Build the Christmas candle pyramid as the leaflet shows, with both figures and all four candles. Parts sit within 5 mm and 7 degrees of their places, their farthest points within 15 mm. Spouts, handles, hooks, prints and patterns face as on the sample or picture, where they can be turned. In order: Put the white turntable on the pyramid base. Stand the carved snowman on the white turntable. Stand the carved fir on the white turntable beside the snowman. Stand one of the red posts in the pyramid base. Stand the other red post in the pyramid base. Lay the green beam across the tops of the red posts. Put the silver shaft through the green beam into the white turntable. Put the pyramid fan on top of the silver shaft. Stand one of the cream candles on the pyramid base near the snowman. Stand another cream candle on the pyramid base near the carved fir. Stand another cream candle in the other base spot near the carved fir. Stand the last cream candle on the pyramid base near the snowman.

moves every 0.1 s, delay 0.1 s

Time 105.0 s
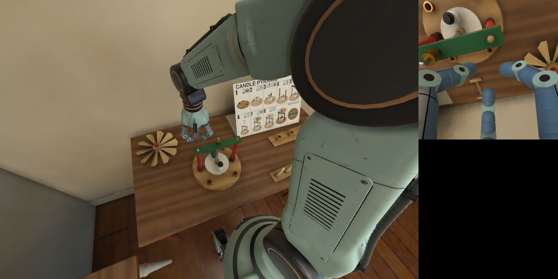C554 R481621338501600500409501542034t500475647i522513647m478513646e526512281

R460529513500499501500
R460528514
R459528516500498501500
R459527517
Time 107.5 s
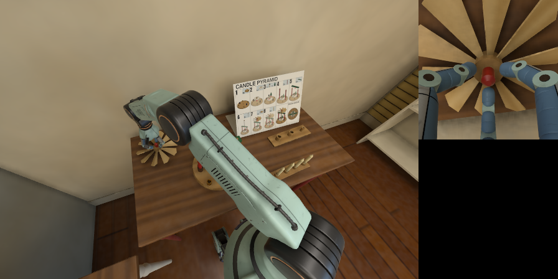C554 R426669361500600500407500538034t500475647i522513647m478513646e483566310

hold
Rt500506500i495497500m504497500
hold
Rt500506500i495497500
Rt500506500i495497500m504498500
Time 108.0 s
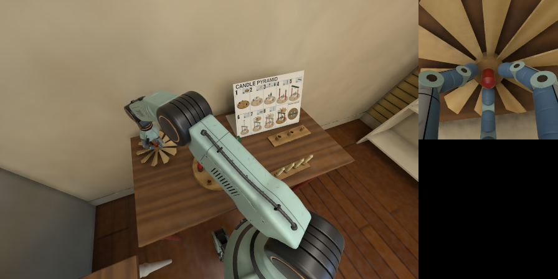C554 R426669361500600501407500538025t500480647i517510647m482510646e483566310

Rt500505500i495497500m504498500
Rt500506500i495497500m504498500
Rt500506500i495497500m504498500
Rt500500499i499499499m504498500
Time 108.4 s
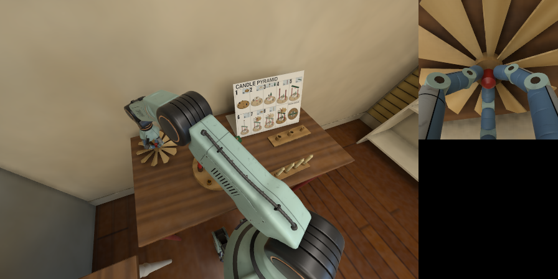C554 R426669361500600501407500538016t500485647i513508648m485509647e483566310

Rt500504498i495497497m504498498
Rt500509495i489493493m510494494
Rt500513494i484491491m514492492
Rt500510495i487492493m511493494
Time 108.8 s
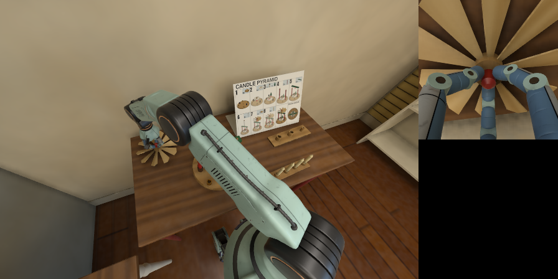C554 R426669361500600501407500538013t500486647i513507647m487508646e483566310

hold
R500497500
R500494500
R500488500
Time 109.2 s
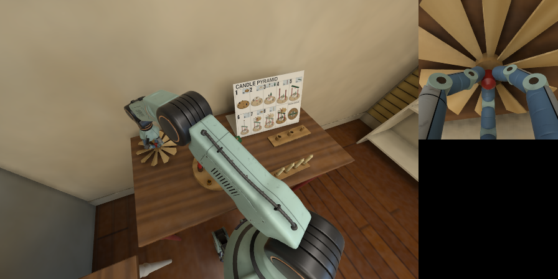C554 R426669361500600501407500538013t500487646i512507647m487508646e483565310

R500483500
R500485500
R500490500
R500495500
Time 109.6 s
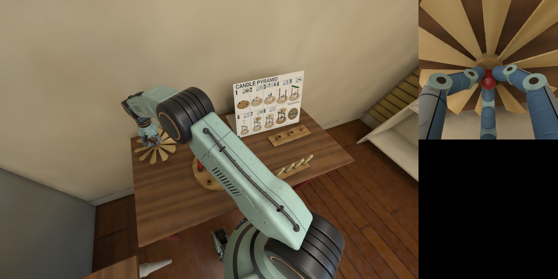C554 R426663361500600501407500538013t500487646i512507647m487508646e484562309

hold
hold
R503495499
R507488498
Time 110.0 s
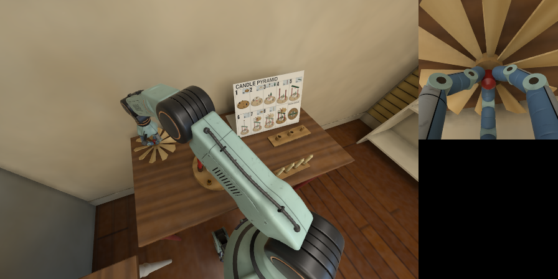C554 R426662361500600500407500538013t500487646i512507647m487508646e485561308

R515477497
R522469497
R527463496t500510495i487492493m512493493
R529460495t500509496i488492494m511493494
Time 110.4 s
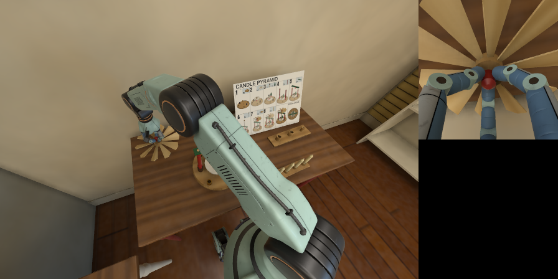C554 R435648359500600501407499538013t500487646i512507647m487508646e492547305

R530459494t500511495i486491492m513492493
R530459493t500512494i485491491m514491491
R530460492t500513493i483490489m516491490
R531460492
